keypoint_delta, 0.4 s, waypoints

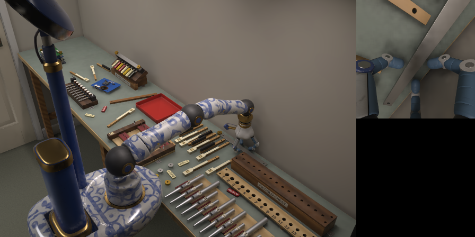R 307 1147 1393, 5 100 4, 80 -6 60, 47, tips 0 -31 133, 27 16 132, -27 16 133. Base. Camera 1153, -1 57 82, 100 2 0

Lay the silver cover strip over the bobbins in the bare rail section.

R498504498496500497504500503i500500500m500501500 B500500500
